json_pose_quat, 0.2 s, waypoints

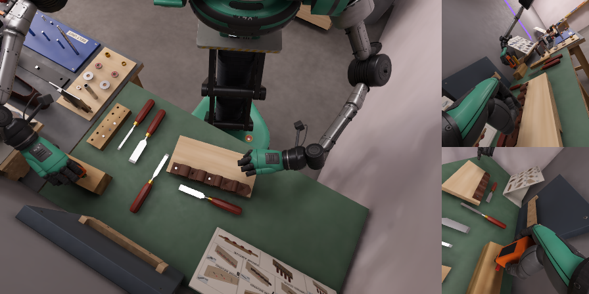R 495 -468 989, 8 -1 -100, 59 81 4, 38, tips 15 17 124, 21 70 125, 4 70 125, -13 67 121, -28 65 109. L 431 33 930, 3 -50 -86, -6 86 -50, 0, tips 21 -44 81, 18 -48 125, 6 -44 74, -10 -40 66, -22 -39 60. Base. Camera 663 -55 1732, -33 2 -94, -5 100 4
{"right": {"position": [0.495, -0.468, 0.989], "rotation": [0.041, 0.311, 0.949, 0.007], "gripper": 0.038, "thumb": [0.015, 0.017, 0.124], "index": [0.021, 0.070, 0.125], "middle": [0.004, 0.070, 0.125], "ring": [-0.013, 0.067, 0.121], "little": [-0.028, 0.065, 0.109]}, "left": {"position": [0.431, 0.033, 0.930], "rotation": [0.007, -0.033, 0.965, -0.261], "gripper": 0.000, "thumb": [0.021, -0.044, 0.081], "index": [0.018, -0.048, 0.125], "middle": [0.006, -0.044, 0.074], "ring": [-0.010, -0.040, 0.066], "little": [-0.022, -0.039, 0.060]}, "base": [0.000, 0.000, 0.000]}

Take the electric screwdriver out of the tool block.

{"right": {"position": [0.494, -0.469, 0.987], "rotation": [0.041, 0.311, 0.949, 0.006], "gripper": 0.036, "ring": [-0.012, 0.066, 0.121]}, "left": {"position": [0.431, 0.033, 0.929], "index": [0.017, -0.048, 0.124], "ring": [-0.009, -0.040, 0.066]}}
